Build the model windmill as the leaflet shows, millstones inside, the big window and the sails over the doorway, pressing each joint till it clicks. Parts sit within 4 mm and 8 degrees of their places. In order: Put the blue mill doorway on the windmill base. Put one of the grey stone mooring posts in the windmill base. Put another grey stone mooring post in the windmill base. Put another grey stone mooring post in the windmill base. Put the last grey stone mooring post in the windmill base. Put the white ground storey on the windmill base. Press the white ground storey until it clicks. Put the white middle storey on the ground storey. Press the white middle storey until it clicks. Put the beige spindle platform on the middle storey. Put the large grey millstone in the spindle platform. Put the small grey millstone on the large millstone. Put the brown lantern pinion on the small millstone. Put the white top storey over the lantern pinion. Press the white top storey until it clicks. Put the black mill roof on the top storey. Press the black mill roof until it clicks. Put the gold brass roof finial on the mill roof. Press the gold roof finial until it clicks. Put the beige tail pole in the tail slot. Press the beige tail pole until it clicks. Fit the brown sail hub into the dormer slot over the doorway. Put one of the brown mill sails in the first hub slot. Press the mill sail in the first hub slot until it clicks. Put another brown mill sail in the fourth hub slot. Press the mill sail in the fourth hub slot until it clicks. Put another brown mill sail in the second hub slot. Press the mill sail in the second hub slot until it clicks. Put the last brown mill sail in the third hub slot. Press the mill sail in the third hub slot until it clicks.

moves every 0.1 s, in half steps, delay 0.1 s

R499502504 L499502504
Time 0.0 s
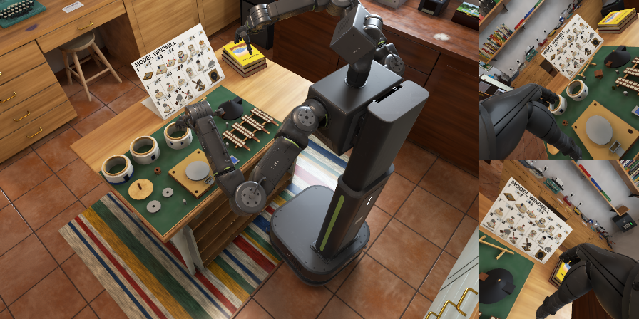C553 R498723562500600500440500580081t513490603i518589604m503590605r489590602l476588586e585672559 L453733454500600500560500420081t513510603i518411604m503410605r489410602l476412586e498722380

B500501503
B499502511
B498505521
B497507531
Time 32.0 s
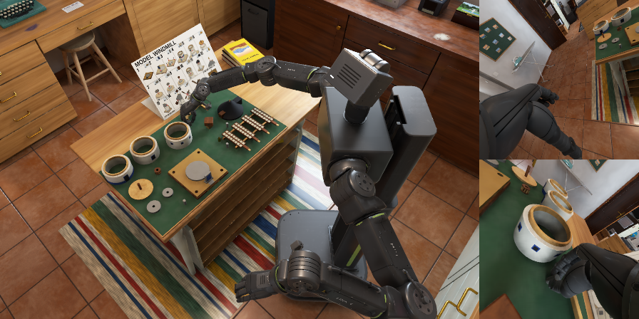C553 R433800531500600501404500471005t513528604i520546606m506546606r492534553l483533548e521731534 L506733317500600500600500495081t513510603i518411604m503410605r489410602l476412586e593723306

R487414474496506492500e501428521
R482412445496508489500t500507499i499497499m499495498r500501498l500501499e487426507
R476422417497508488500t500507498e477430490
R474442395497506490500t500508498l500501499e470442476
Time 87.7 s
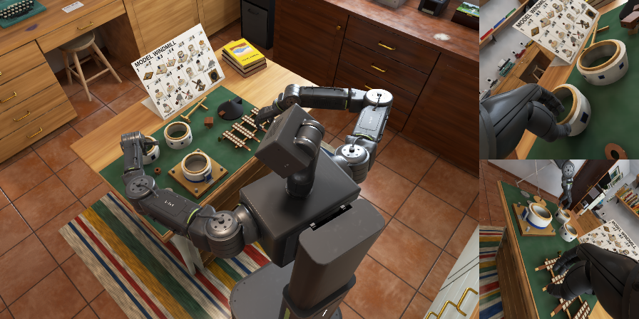C553 R519769489500600500401500516023t512521605i520557606m505558606r492534555l482533549e613719465 L392786477500600501528501404023t513478604i518443605m503443605r489440602l477438592e423727385

L502526497m500498500
L502538497
L502542497497500500500t500498500i500502500m500502500r500502500l500502500
L501540496t500496500i500504500m500504500r500505500l500504500
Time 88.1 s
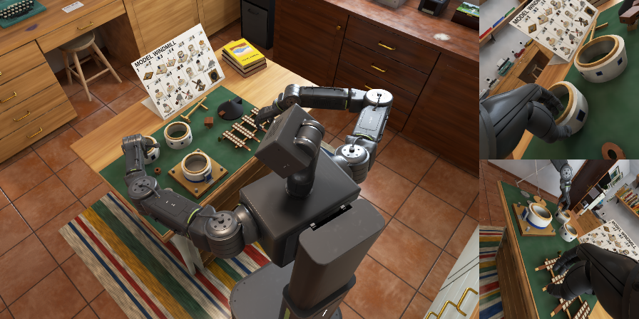C553 R519769489500600500401500516023t512521605i520557606m505558606r492534555l482533549e613719465 L392791477500600501528501404028t513481604i517440605m503440605r489440602l477438592e424729385

L502534497i500504500l500504500
L502522497t500497500i500504500m500504500r500505500l499500500
Lt500497500i500504500m500504500r500505500l500499500
Lt500497500i500504500m500504500r500505500
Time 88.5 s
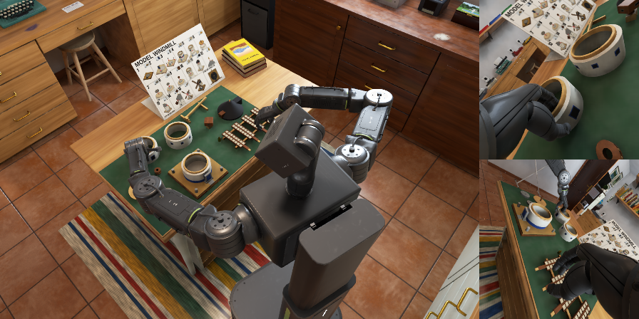C553 R519769489500600500401500516023t512521605i520557606m505558606r492534555l482533549e613719465 L393796477500600499528499404019t513477604i517445605m503445605r489446602l477440592e426732388

Lt500497500i500504500m500504500r500505500l500499500
Lt500497500i500504500m500504500r500505500
Lt500497500i500504500m500504500r500505500
Lt500497500i500505500m500504500r500505500
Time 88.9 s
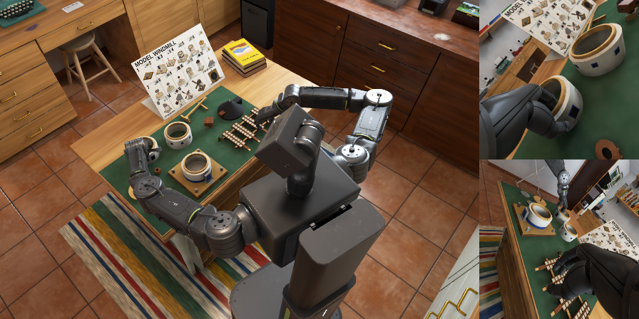C553 R519769489500600500401500516023t512521605i520557606m505558606r492534555l482533549e613719465 L393796476500600499528499404011t513473604i517450605m503450605r489452602l477439592e427732388

Lt500497500i500505500m500504500r500503500
Lt500501500i501500500m500504500r500499500
Li500499499m500504500
Lt500498499i500503499m500499500r500501500
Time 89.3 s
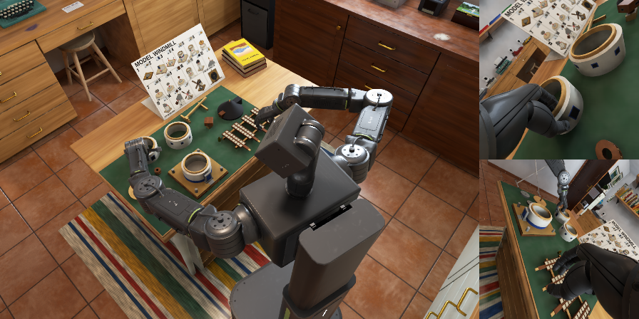C553 R519769489500600500401500516023t512521605i520557606m505558606r492534555l482533549e613719465 L393796477500600499528499404007t513473605i518452606m503455605r489453602l477439592e427732388

Lt500493499i499506499m500500499
Lt500489497i500508498m500501499r500502499
Lt501487496i500508497m500502499r501503499
L502496494
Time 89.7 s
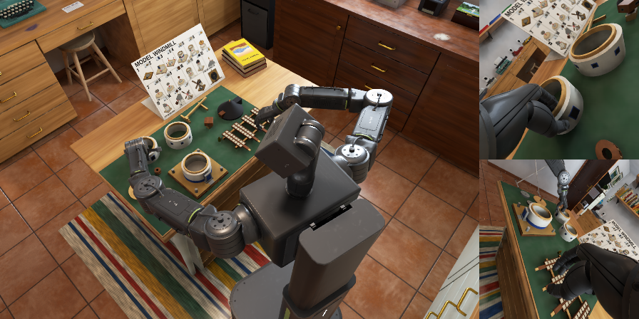C553 R519769489500600500401500516023t512521605i520557606m505558606r492534555l482533549e613719465 L393796477500600499529499404005t513472604i518454606m503455604r489454602l477439592e427732388

Lr500502499
hold
hold
L502470497t500492498i499505499m500501500
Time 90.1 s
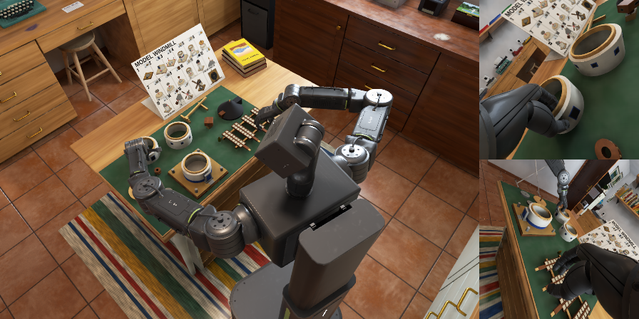C553 R518769489500600500401500516023t512521605i520557606m505558606r492534555l482533549e613719465 L393796476500600499529499404004t513472604i518454605m503455604r489454602l477439592e426732387

L507442498e480466489
L529418492494494495500i499506498
L555408485487488490500t500490497i499507497r501501500
L585418473484486488500t501488496
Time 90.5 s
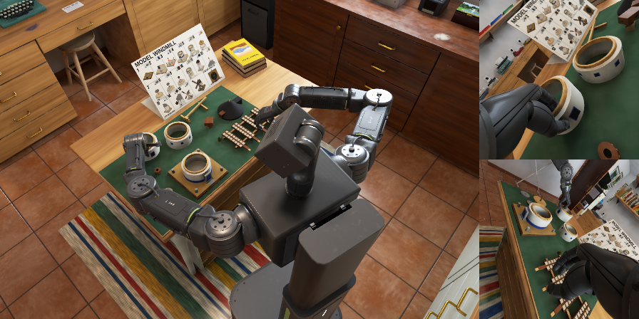C553 R518769489500600500401500516023t512521605i520557606m505558606r492534555l482533549e613719465 L395787476501600498530497405005t513472605i518454606m503456605r489454602l477439592e423727385

L607432465486488492500t501487496i499507497
L621448458489492494500m500501499r500503499
L626458452494496495500t501488496e479468465
L628464449m500502499e482472465
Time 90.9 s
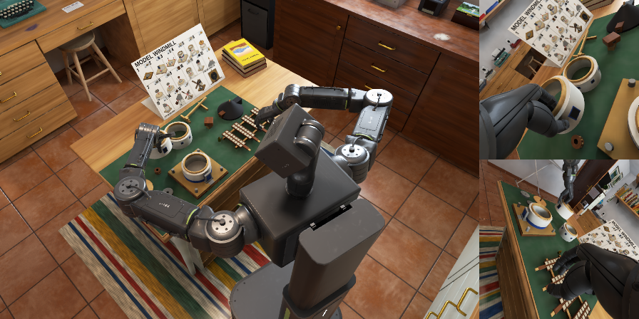C553 R519769489500600500401500516023t512521605i520557606m505558606r492534555l482533549e613719465 L413776470506599491536489407004t513471604i517454605m503455605r490454603l477439592e418719378

L629468444e487476474
L628472439
L626474435502504501500
L620488430506506505500
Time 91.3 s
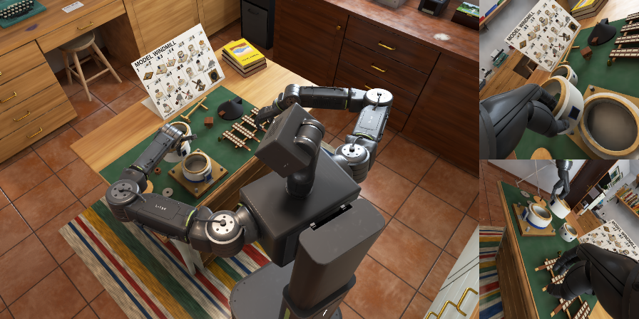C553 R519769489500600500401500516023t512521605i520557606m505558606r492534555l482533549e613718465 L435771461506599490536489408004t513471604i517454605m503456604r489454602l477439592e415714372

L610500429512510507500
L581518440514512508500
L549528457512512507500e495516483
L524524476509510505500
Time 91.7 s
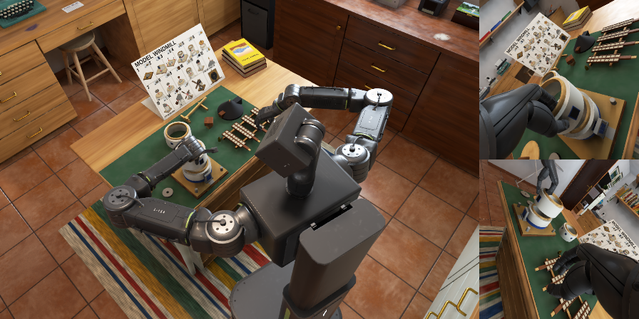C553 R519769489500600500401500516023t512521605i520557606m505558606r492534555l482533549e613718465 L450771451502600496532496405004t513471604i517454605m503456604r489455602l477439592e413716368

hold
hold
hold
hold
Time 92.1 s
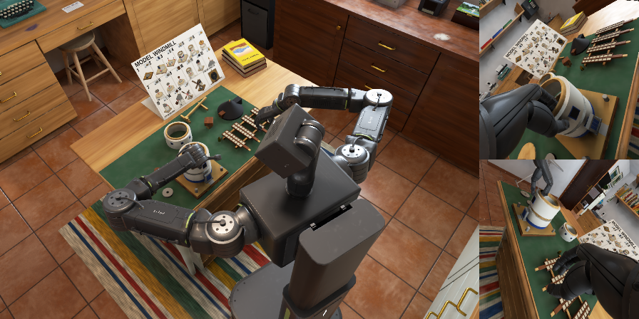C553 R519769489500600500401500516023t512521605i520557606m505558606r492534555l482533549e613719465 L453774448500600500528500404004t513471604i517454605m503456604r489455602l477439592e413717367

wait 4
L500500497
hold
hold
hold
L500502500502498504500
L502504501503496505500
